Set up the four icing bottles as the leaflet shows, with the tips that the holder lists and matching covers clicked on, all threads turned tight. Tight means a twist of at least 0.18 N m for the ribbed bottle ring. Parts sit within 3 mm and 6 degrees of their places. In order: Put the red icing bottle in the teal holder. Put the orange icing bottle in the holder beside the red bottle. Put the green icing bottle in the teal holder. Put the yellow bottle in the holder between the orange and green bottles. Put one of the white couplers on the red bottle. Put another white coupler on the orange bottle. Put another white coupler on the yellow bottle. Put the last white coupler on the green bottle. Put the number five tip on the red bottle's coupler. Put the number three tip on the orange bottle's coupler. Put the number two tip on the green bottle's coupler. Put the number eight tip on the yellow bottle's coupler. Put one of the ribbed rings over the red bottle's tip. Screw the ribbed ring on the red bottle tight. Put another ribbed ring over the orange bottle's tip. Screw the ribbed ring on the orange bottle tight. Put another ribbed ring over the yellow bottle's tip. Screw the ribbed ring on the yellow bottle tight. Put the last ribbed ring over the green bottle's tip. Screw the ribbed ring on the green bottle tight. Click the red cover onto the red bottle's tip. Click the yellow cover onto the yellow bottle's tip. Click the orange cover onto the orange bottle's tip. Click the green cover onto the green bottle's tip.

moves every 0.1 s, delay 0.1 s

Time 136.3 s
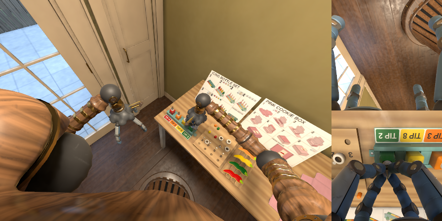C556 R554706355500600500502500600013t500483678i517500679m501516678r484500678e621649275 L445670333500600499596500472195t500610679i610500679m500390679r390500679e365638280

hold
hold
Rt499504498i493500497m500493497
Rt500502499i497500499m500497499r504500498
Rt500499500i501500500m500501500r499500500
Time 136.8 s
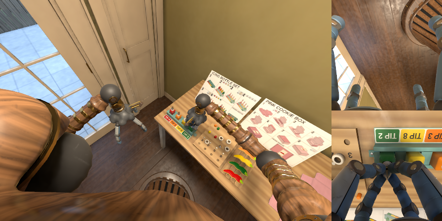C556 R554707355500600500502500600013t500483678i517500679m500516678r484500678e621650275 L445670333500600499596500472195t500610679i610500679m500390679r390500679e365638280

hold
R500500499500501500500t500498500i502500500m500502500r498500500
Rt500498500i502500500m500502500r498500500
R500496499t500497500i503500500m500503500r497500500
R501490498500499500500i503500500r497500500
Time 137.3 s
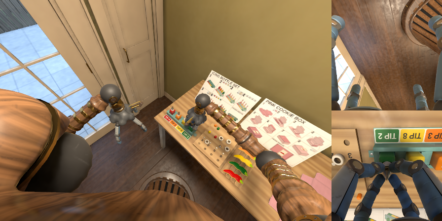C556 R554707355500600500503500600018t500481679i520500679m500519678r481500679e620650275 L445670333500600499596500472195t500610679i610500679m500390679r390500679e365638280

R503482498t500498500r497500500e506492505
R505477496m500502500e514484509
R511478492e526476507
R520484486500499500500e533473500
R530492480500498500500m500501501e532481484
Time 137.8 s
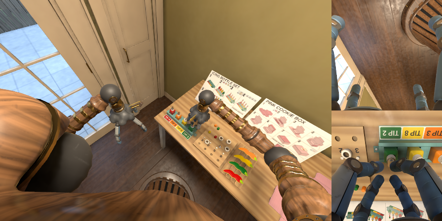C556 R558697352501600501502499600023t500478679i522500679m500522678r478500679e627643278 L445670333500600499596500472195t500610679i610500679m500390679r390500679e365638280

R537499475500497501500e528492470
R539507473499497501500e525498463
R539513473499497500500e522499462
R538517475499496500500e519498462
R538519475499496500500e518497462
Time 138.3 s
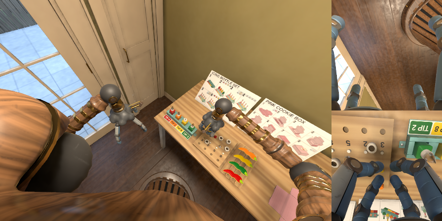C556 R577701339500600501496499600024t500478679i522500679m500523679r478500679e643638261 L445670333500600499596500472195t500610679i610500679m500390679r390500679e364638280

R538520475500497500500e517495462
R537520475500497500500
R536519475499496500500
R534518477499497499500
R526519482e501503472
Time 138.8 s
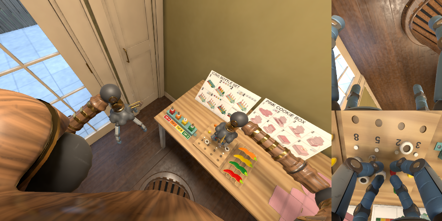C556 R598712326500600500489500599024t500478679i522500679m500523679r478500679e652635239 L445670334500600499596500472195t500610679i610500679m500390679r390500679e364638280

R518518488500499500500e496507479
R509514493e497504490
R503510497
hold
hold
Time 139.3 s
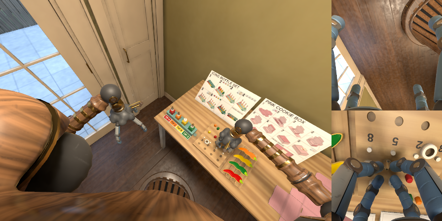C556 R605720322500600500488500599024t500478679i522500679m500523679r478500679e651637229 L445670334500600499596500472195t500610679i610500679m500390679r390500679e364638280

R500499499
hold
R500500499
R500503499
R500507499
R500513500
R500518500
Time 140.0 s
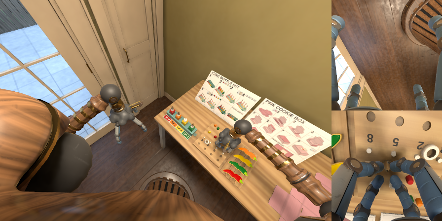C556 R605722322500600500488500599024t500478679i522500679m500523679r478500679e651638229 L445670334500600499596500472195t500610679i610500679m500390679r390500679e364638280

R499515499
R499509498
R500504499
R500501499
hold
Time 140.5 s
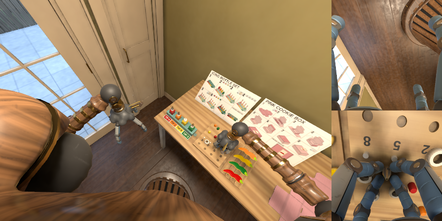C556 R605729322500600500488500599024t500478679i522500679m500523679r478500679e649640229 L445670334500600499596500472195t500610679i610500679m500390679r390500679e364638280

hold
Rt500502500i497500500m500497500r502500500
Rt500505500i495500500m500494500r505500500
R500499499500501500500
Rt500505500i494500500m500494500r505500500
Rt500505500i494500500m500494499r505500500
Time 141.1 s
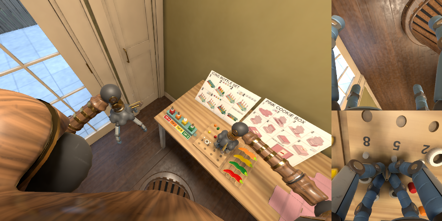C556 R605729322500600500489500599016t500482679i518500679m500518680r482500679e649640229 L445670334500600499596500472195t500610679i610500679m500390679r390500679e364638280

R500500499t500501499i497500498m500496498r503500499
Rt500504497i493500495m500492495r507500496
R500500499t500506496i491500494m500490494r510500494
R499495499r509500495
R498489500
